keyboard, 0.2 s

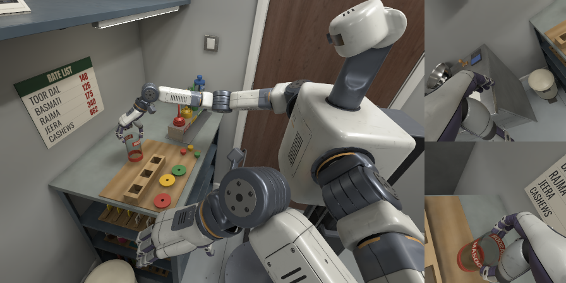R -320 581 754, 0 100 0, -90 0 -44, 60, tips 15 9 125, 24 84 125, 6 84 125, -9 41 58, -21 41 53. L -34 404 192, 0 100 0, 100 0 -8, 96, tips 15 12 123, 21 -106 124, 4 -106 125, -13 -107 122, -28 -104 102. Base. Camera 1589, 4 61 79, 100 -7 0

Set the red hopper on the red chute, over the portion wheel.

R> d11 r18 w14 x15 little 0 1 -2
